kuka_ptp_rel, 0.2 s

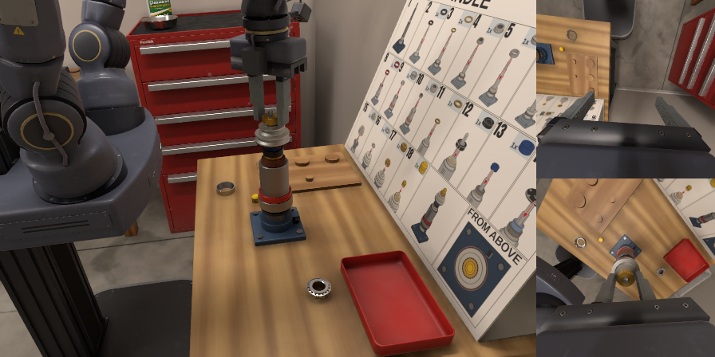R joints -17 14 -12 105 -19 65 147, 414 -226 235, 0 0 -100, 73 -68 0, 36. L joints -14 17 3 83 -20 86 20, 452 185 342, 0 0 -100, 0 100 0, 110. Torso joints 504. Base. Camera 337 -831 481, 9 85 -52, 99 -14 -5

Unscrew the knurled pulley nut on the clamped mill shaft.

R: GRIP(0.0)
